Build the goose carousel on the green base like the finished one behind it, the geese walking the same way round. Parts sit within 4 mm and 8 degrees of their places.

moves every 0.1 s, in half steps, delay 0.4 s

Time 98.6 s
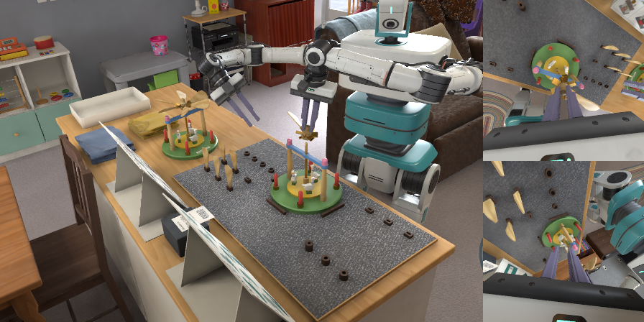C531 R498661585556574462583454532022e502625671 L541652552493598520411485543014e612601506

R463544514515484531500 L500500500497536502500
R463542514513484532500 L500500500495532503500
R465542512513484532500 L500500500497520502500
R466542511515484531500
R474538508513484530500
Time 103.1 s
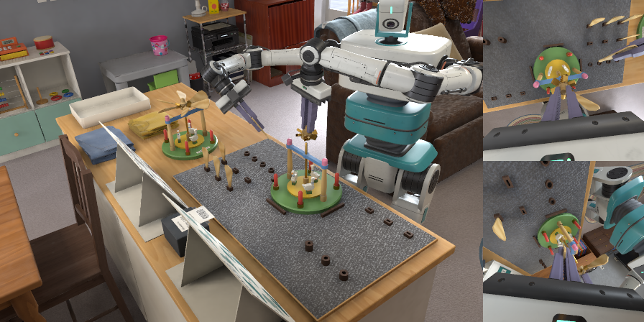C531 R507661577564565459577445532003e501628669 L541652551498599516443486581014e609602509

R548472467487516468500
R538484471490512475500
R526494477493508483500
R514500488496504491500
hold
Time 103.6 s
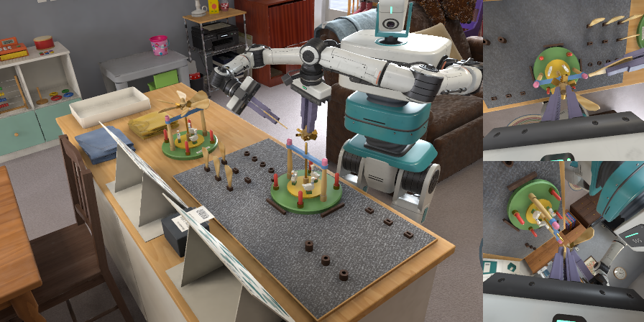C531 R520651568573537442561426530003e504628675 L541652551498599516443486581014e609602509

hold
hold
R502502496502500499500
R504506492
R506506491
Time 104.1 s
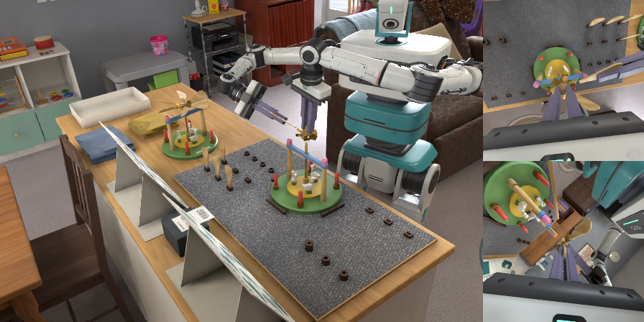C531 R524650565573529438556423530003e504628676 L541652551498599516443486581014e609602509

R507504493
R508502494
R508502494
R504502495
hold
R500500500
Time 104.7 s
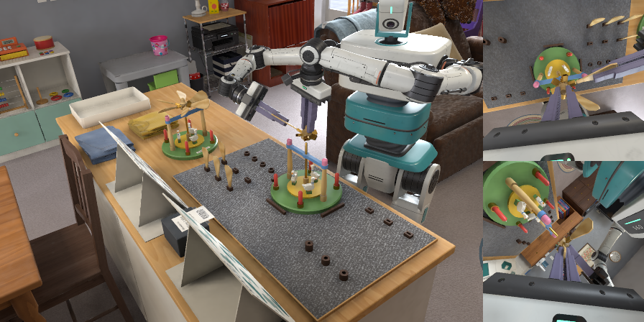C531 R525651564574529439555422530003e504629675 L541652551498599516443486581014e609602509

hold
R502500499
R509504491
R517508486500500500513
R514506488
